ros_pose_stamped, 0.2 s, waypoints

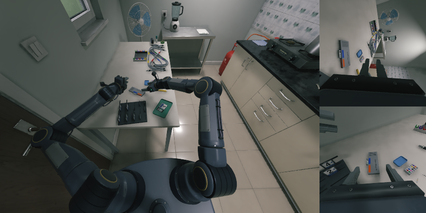R 721 30 113, 49 70 -52, 82 -58 0, 78. L 694 162 211, 89 -32 -31, 21 -31 93, 20. Camera 49 -7 704, 61 -7 -79, -11 -99 0
right_pose: {position: {x: 0.7207, y: 0.0301, z: 0.1132}, orientation: {x: -0.773, y: -0.401, z: -0.436, w: 0.226}}
right_gripper: {position: 0.0782}
left_pose: {position: {x: 0.6944, y: 0.1622, z: 0.2114}, orientation: {x: 0.710, y: 0.390, z: 0.387, w: 0.440}}
left_gripper: {position: 0.0200}

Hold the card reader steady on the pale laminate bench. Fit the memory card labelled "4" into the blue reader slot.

finished: true
